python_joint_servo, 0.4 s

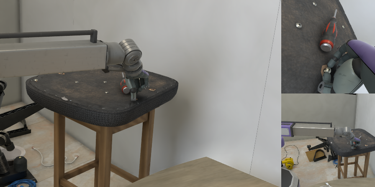R joints -50 88 319 26 -59 -63, 559 731 202, 18 4 -98, -20 98 0, 1, tips 18 33 104, 19 62 105, 7 36 87, -9 31 78, -18 32 70. Torso joints 431. Camera 964 -712 783, -24 90 -35, 96 28 7
arm.servo_j([-0.880, 1.537, 0.319, 0.457, -1.022, -1.096])
arm.gripper.move(0.001)
arm.move_thumb(0.018, 0.033, 0.104)
arm.move_index(0.019, 0.062, 0.105)
arm.move_middle(0.007, 0.036, 0.087)
arm.move_ring(-0.009, 0.031, 0.078)
arm.move_little(-0.018, 0.032, 0.070)
torso.move(0.431)

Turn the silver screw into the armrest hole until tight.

arm.servo_j([-0.887, 1.536, 0.316, 0.416, -0.999, -0.997])
arm.gripper.move(0.000)
arm.move_thumb(0.018, 0.034, 0.104)
arm.move_index(0.019, 0.058, 0.103)
arm.move_middle(0.007, 0.037, 0.087)
